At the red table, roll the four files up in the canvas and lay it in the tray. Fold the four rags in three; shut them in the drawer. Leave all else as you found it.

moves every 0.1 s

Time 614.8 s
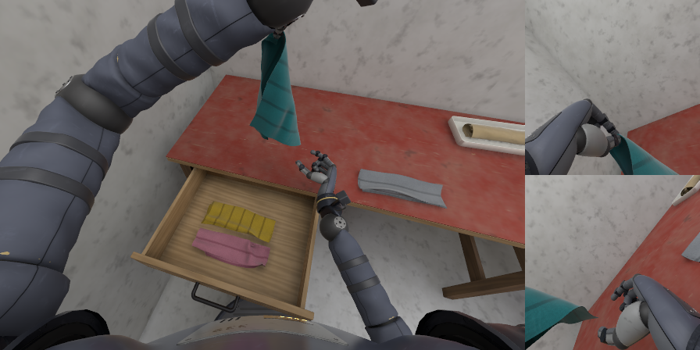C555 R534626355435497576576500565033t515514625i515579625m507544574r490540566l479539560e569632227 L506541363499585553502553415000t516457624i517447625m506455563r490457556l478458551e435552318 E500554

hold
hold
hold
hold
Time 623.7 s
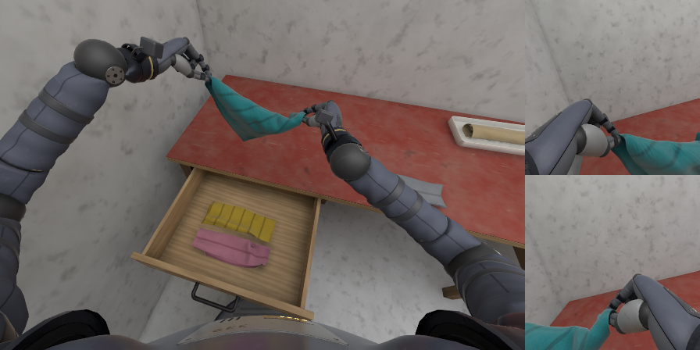C555 R527592366443550565558468575000t515538625i517552626m507545562r490543556l478542551e601609272 L463572376555578530486544411000t515457624i517447625m506455563r490457556l478458551e385579286 E500554

R497482499495499489500 L485521505497505493500
R496482499496498488500 L486521504497506492500
R495482499496498488500 L487522504497506492500
R494481500495499487500e493480527 L488523503496505492500
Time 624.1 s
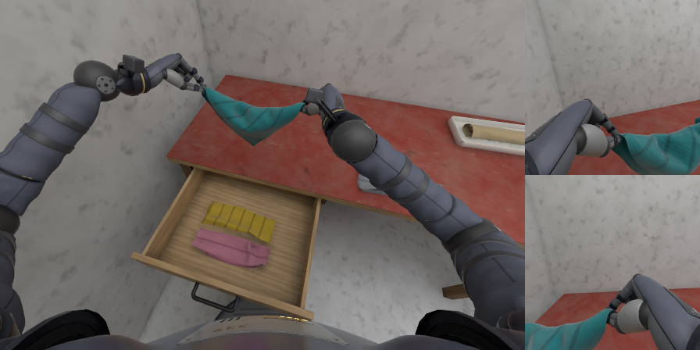C555 R525584365452564560550464578000t515538625i517552626m507545562r490543556l478542551e600602282 L458581378566572521483541411000t515457624i517447625m506455563r490457556l478458551e382583282 E500554

R492480500494500486500e489477531 L489523502496504492500
R491479500494500486500 L492523502496504492500
R489480501495500486500 L494524501495504492500
R489480502495500486500 L497524499494504492500
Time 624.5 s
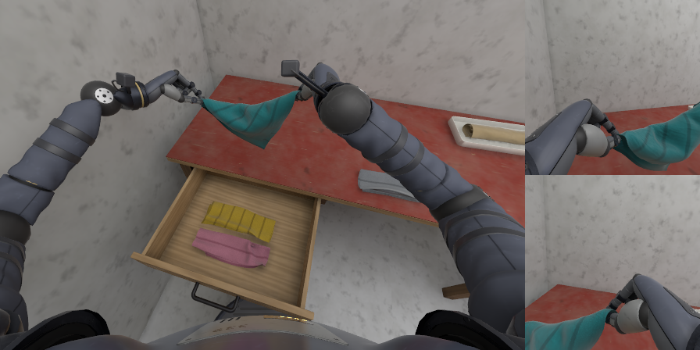C555 R522576366468577555542460581000t515538625i517552626m507545562r490543556l478542551e594592295 L455591378575565512482537409000t515457624i517447625m506455563r490457556l478458551e384588279 E500554

R488480501495500486500 L499523498494504492500
R487480501495501485500 L500523498494503493500
R487481502495501485500 L499523498494503493500
R487482502495500486500 L500522498494503493500e507510499
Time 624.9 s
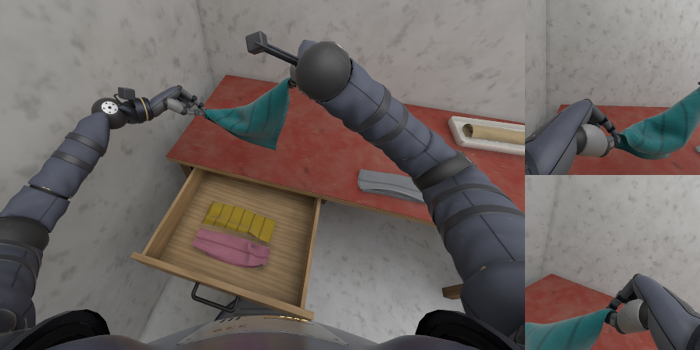C555 R517567366486586548534458584000t515538625i517552626m507545562r490543556l478542551e584581307 L454600377583556502481531407000t515457624i517447625m506455563r490457556l478458551e388594278 E500554

R488483501496500487500 L500521498494503493500
R489485501496500489500 L500518498495502494500
R491488501497501491500 L500515499496502496500
R494491500498501493500e490483507 L500511499497501497500
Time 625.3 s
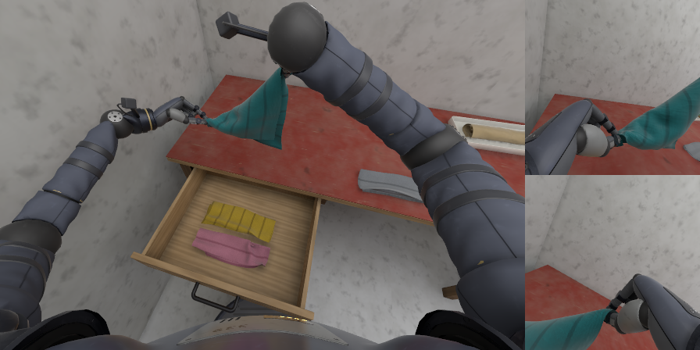C555 R513561366501590544528458586000t515538625i517552626m507545562r490543556l478542551e575571313 L455607376587549495480526405000t515457624i517447625m506455563r490457556l478458551e391598279 E500554

R496494500499500496500 L501508499498501498500
R498498500499500498500
R500500500 L500502500
hold
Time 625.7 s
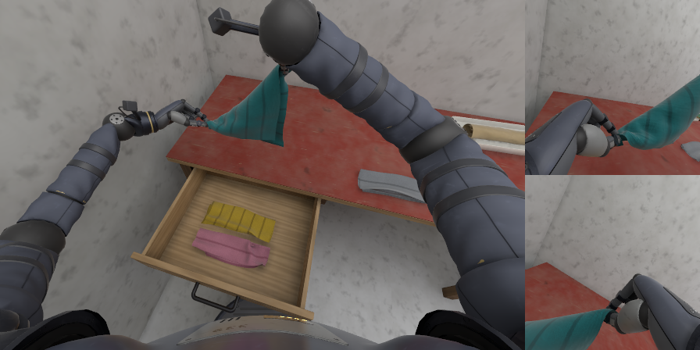C555 R512560366504590542526458587000t515538625i517552626m507545562r490543556l478542551e573568314 L455608376587548494480525405000t515457624i517447625m506455563r490457556l478458551e392599279 E500554

hold
hold
hold
hold
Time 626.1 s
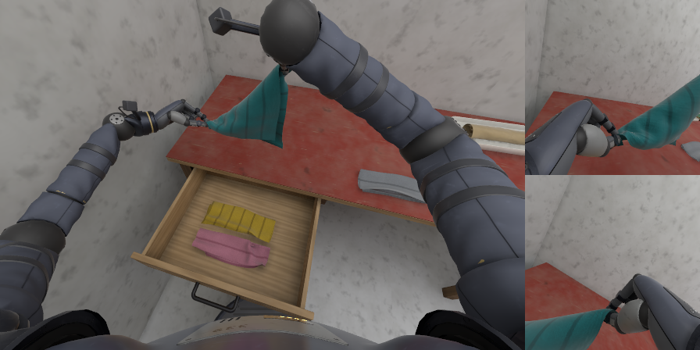C555 R512560366504590543527458587000t515538625i517552626m507545562r490543556l478542551e573568314 L455608376587548494480525405000t515457624i517447625m506455563r490457556l478458551e392599279 E500554

hold
hold
hold
hold
L502503499t503476489i504524489
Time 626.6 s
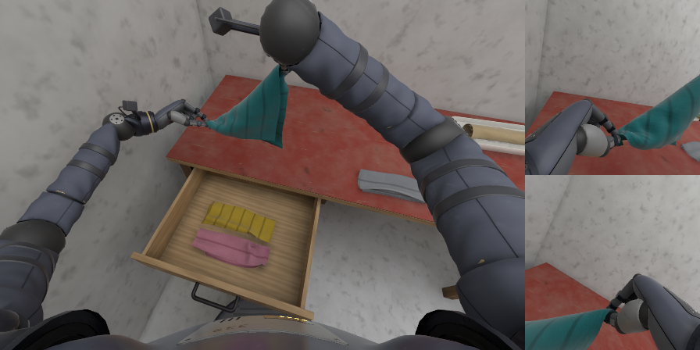C555 R512560366504590543527458587000t515538625i517552626m507545562r490543556l478542551e573568314 L455608376587548494480525405000t515457624i517447625m506455563r490457556l478458551e392599279 E500554

L504505499t502488494i502512494m500500502r500501502l500501501
L506506498t500511500i499491500m500501507r500502507l501501503
L506506498t500524500i498478500m500501507r500502506l501502508
L507507498t501526500i499476500l500502505
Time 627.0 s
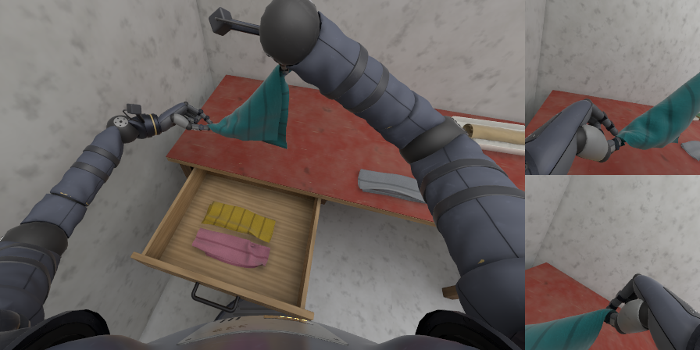C555 R512560366504590543527458587000t515538625i517552626m507545562r490543556l478542551e573568314 L457610375587548494480525405004t515466624i516439625m506456569r490459562l479460554e392600278 E500554

L507507498t500519500i499482500m500500502r500500502l500501502
L506507498t500507500i500494500m500500502r500500502l500500502
L506507498t500501500m500501504r500500502
L505507498i500501500r500500502
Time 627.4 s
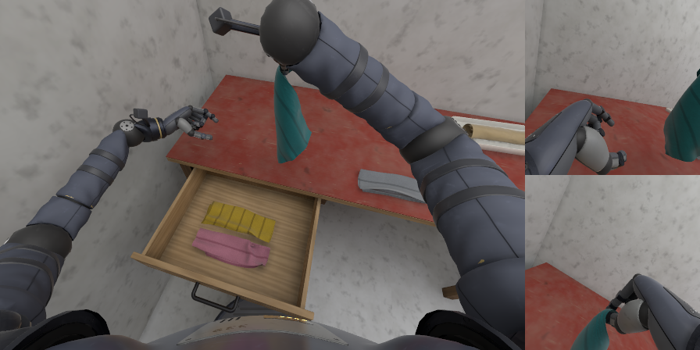C555 R512560366504590543527458587000t515538625i517552626m507545562r490543556l478542551e573568314 L459613374587548494480525405030t515484624i515423625m506456572r490460564l478461558e394602278 E500554

L504506498r500500502
L503503499
hold
hold
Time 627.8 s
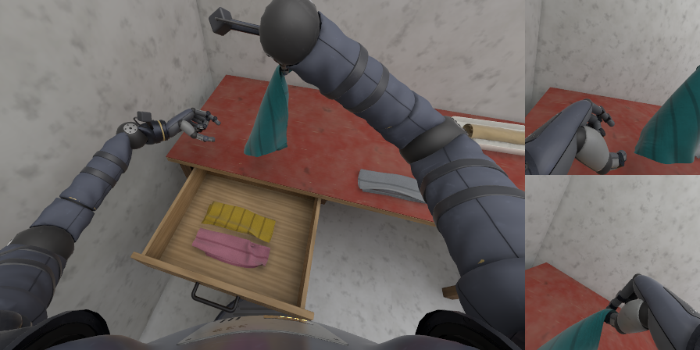C555 R512560366504590543527458587000t515538625i517552626m507545562r490543556l478542551e573568314 L461615374587548494480525405029t515484624i515423625m506457574r490460566l478461559e394603277 E500554

hold
hold
L497501498499499499500
L493501496499498497500
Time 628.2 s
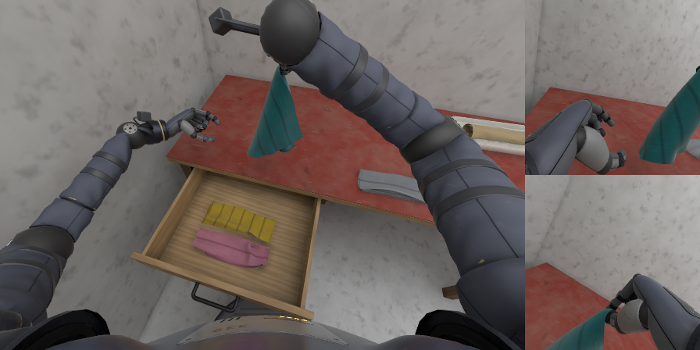C555 R512560366504590543527458587000t515538625i517552626m507545562r490543556l478542551e573568314 L460614374588548494481524405029t515484624i515423625m506457574r490460566l478461559e394603277 E500554

L489500493498497496500
L485500490497496496500
L482500488496495495500
L480500487496495494500l500500501
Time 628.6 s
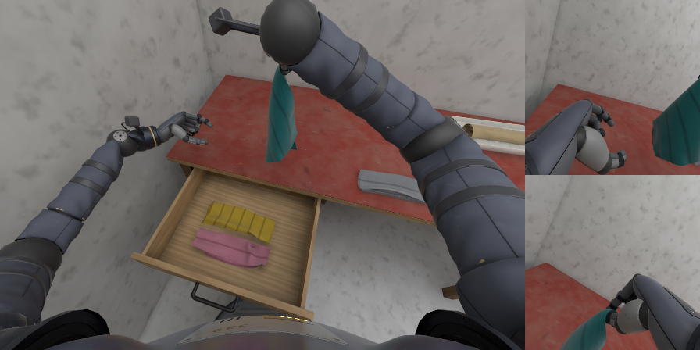C555 R512560366504590543527458587000t515538625i517552626m507545562r490543556l478542551e573568314 L454614370591542498488521403029t515484624i515423625m506457574r490460566l478461559e390604270 E500554

L481500488496495494500
L484500490497496494500e490498484
L488500493497497496500e492498489
L492501495498498498500e495500492
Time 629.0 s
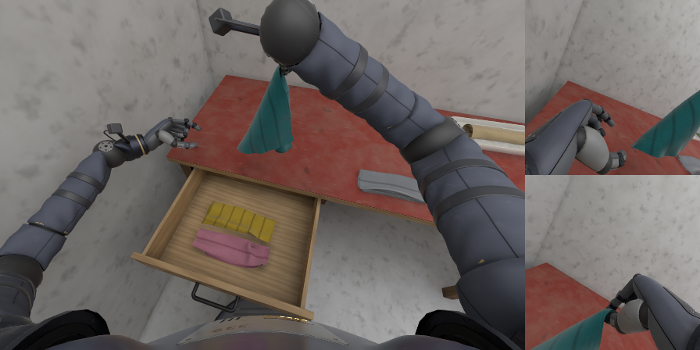C555 R512560366504590543527458587000t515538625i517552626m507545562r490543556l478542551e573568314 L447613366594535502496517402029t515484624i515423625m506457574r490460566l478461560e386603263 E500554

Le498501496
L499501500500500499500
L500500500
hold
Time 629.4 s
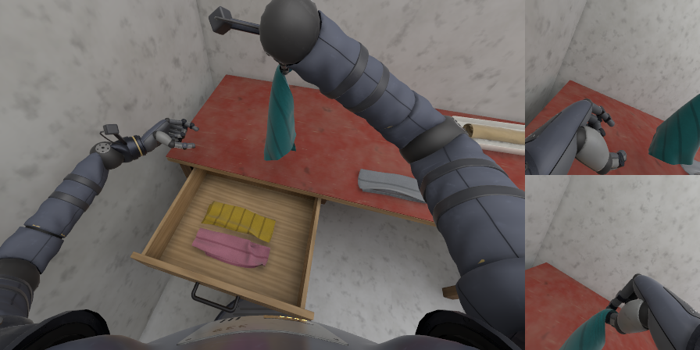C555 R512560366504590543527458587000t515538625i517552626m507545562r490543556l478542551e573568314 L446613365594533503497516401029t515484624i515423625m506457574r490460566l478461560e385603262 E500554

hold
hold
hold
hold
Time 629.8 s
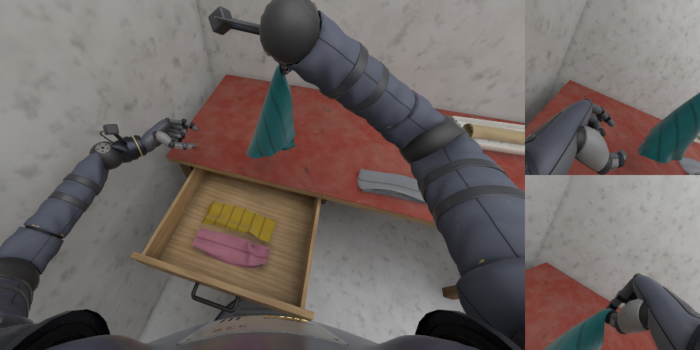C555 R512560366504590543527458587000t515538625i517552626m507545562r490543556l478542551e573568314 L446613365594533503497516401029t515484624i515423625m506457574r490460566l478461560e385603262 E500554

hold
hold
hold
hold
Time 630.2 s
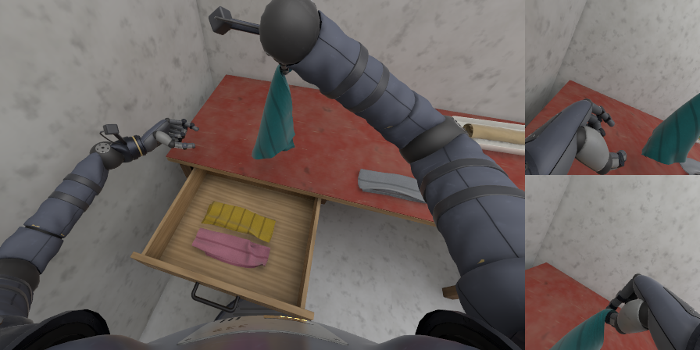C555 R512560366504590543527458587000t515538625i517552626m507545562r490543556l478542551e573568314 L446613365594533502497516401029t515484624i515423625m506457574r490460566l478461560e385603262 E500554

hold
hold
hold
hold
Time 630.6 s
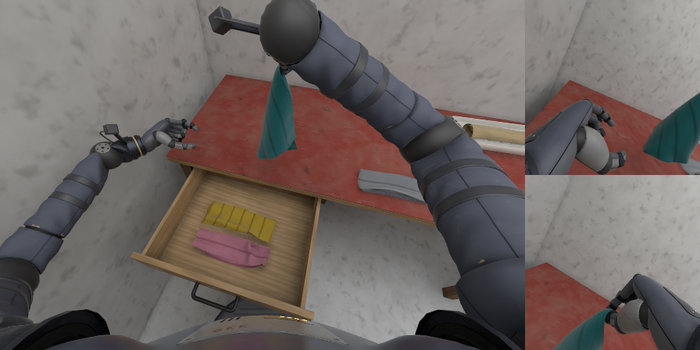C555 R512560366504590543527458587000t515538625i517552626m507545562r490543556l478542551e573568314 L446613365594533502497516401029t515484624i515423625m506457574r490460566l478461560e385603262 E500554

hold
hold
hold
hold
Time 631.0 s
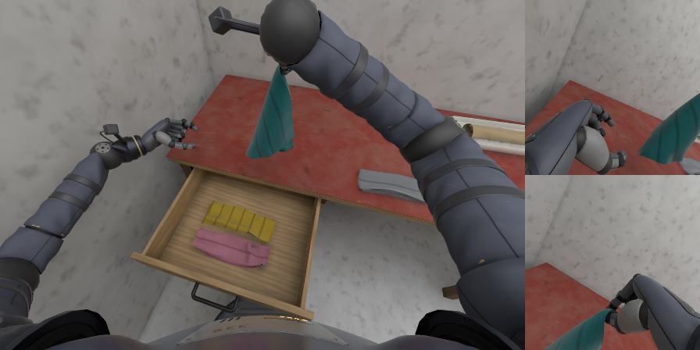C555 R512560366504590543527458587000t515538625i517552626m507545562r490543556l478542551e573568314 L446613365594533502497516401029t515484624i515423625m506457574r490460566l478461560e385603262 E500554

hold
hold
hold
hold
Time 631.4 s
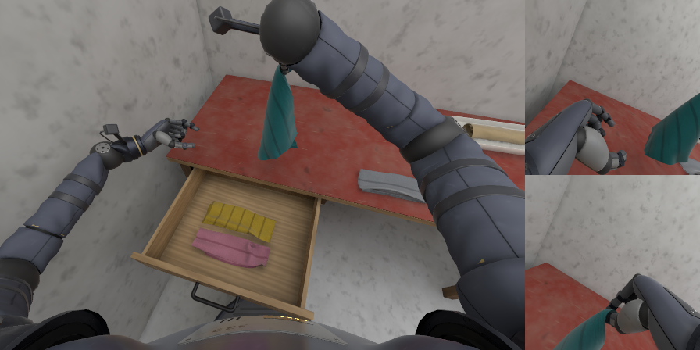C555 R512560366504590543527458587000t515538625i517552626m507545562r490543556l478542551e573568314 L446613365594533502497516401029t515484624i515423625m506457574r490460566l478461560e385603262 E500554

hold
hold
hold
hold
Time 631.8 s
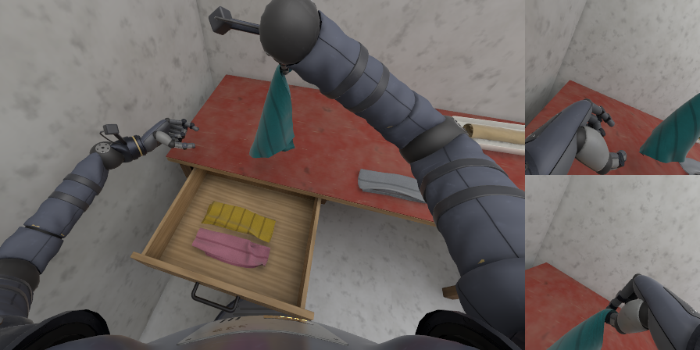C555 R512560366504590543527458587000t515538625i517552626m507545562r490543556l478542551e573568314 L446613365594533502497516401029t515484624i515423625m506457574r490460566l478461560e385603262 E500554

hold
hold
hold
hold
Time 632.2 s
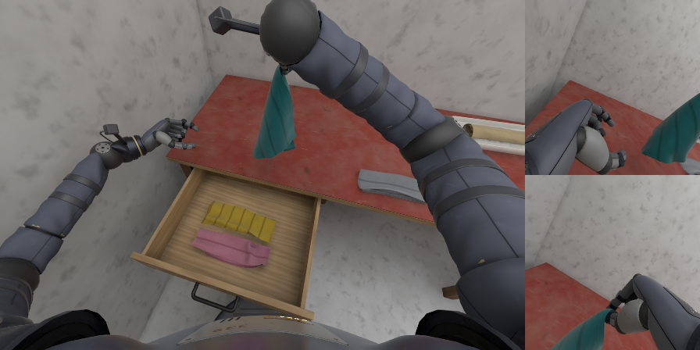C555 R512560366504590543527458587000t515538625i517552626m507545562r490543556l478542551e573568314 L446613365594533502497516401029t515484624i515423625m506457574r490460566l478461560e385603262 E500554

hold
hold
R500499499 L501502500500500499500
R499497498501500499500 L502504499499501497500
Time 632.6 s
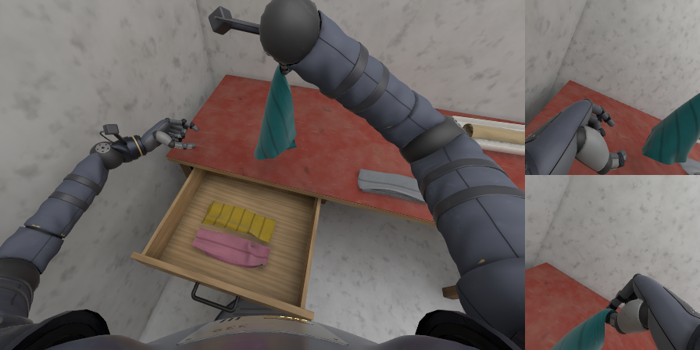C555 R512560366504590543527458587000t515538625i517552626m507545562r490543556l478542551e573567314 L446613365594533503497516401029t515484624i515423625m506457574r490460566l478461560e385604262 E500554

R499494498502500499500 L504505499499502494500
R498492497503500499500 L506507499499502492500
R497489496503500499500 L508508498498503490500
R497487495503500498500 L509510497497503489500
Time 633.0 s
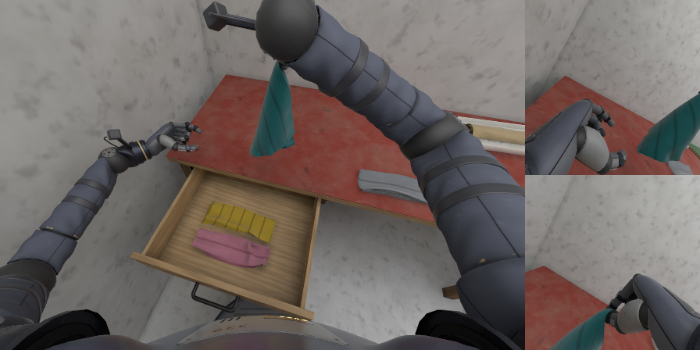C555 R511556365505589546526454585000t515538625i517552626m507545562r490543556l478542551e572565315 L449615364598522498495514401029t515484624i515423625m506457574r490460566l478461560e390608263 E500554

R497485495504500498500 L510511497497504487500
R496484494505500498500e499486502 L510511497497504486500
R496485494505501498500e503476502 L511511498497504486500
R497485494504501498500e504470502 L511512497497504486500
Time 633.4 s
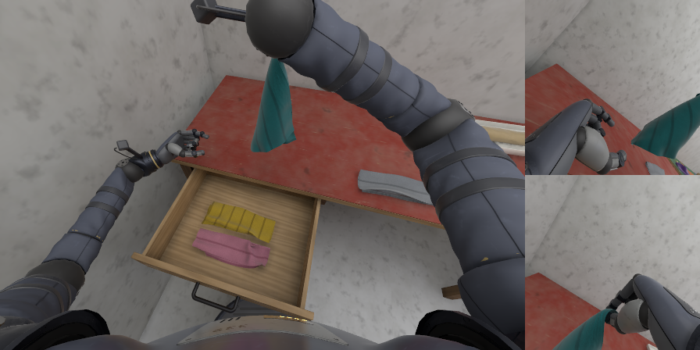C555 R510549363508585552525448582000t515538625i517552626m507545562r490543556l478542551e571559316 L453620363600501492492511401029t515484624i515423625m506457574r490460566l478461560e400615265 E500554

R497485495504500498500e505469501 L512511497497504486500
R496484495504500498500e505468499 L512510498497505486500
R496484494504501498500e502470498 L513509498497505486500e521505509
R497485494504501498500e501474498 L514510497496504486500e525506507
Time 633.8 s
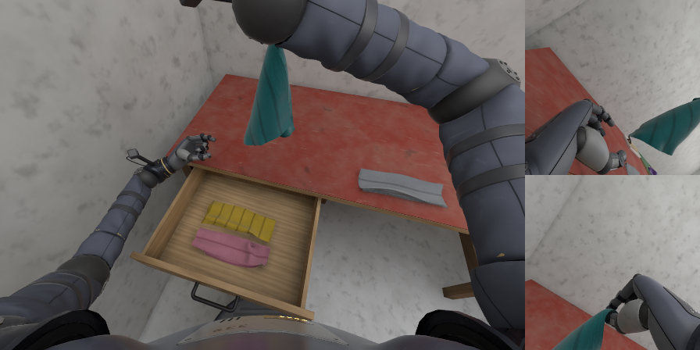C555 R509541361512581557524442578000t515538625i517552626m507545562r490543556l478542551e573544316 L459622362597479486487508401029t515484624i515423625m506457574r490460566l478461560e409619268 E500554

R496485494504500498500e501474497 L515508497496504487500e529507506
R497487494504500498500e500475496 L517508498495504487500
R496486494504501498500e499475496 L518506499495504486500
R496486494504501498500e498475495 L518505498496504486500e529505507
